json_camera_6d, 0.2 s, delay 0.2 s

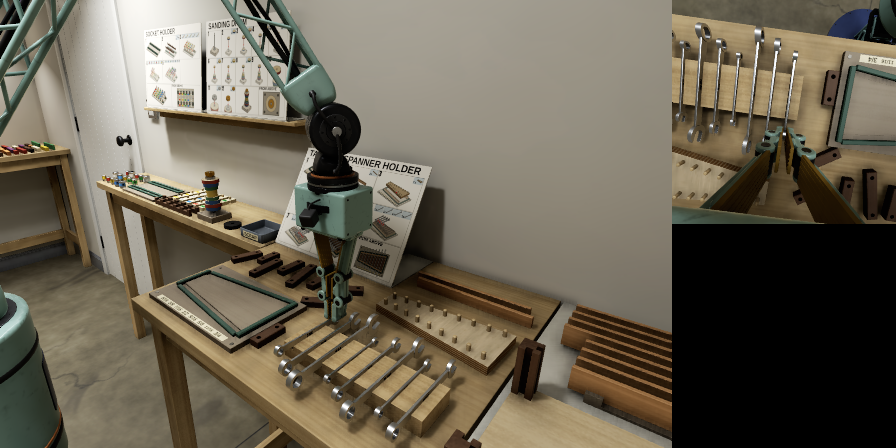R -2 160 806, 1 95 32, -75 -20 63, 5. Base. Camera 481, -1 -94 -34
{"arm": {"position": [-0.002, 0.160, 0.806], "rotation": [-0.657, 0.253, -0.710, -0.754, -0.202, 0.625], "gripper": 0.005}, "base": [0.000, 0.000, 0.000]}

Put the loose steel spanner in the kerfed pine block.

{"arm": {"position": [-0.001, 0.154, 0.804], "rotation": [-0.656, 0.212, -0.724, -0.755, -0.199, 0.625], "gripper": 0.000}, "base": [0.000, 0.000, 0.000]}
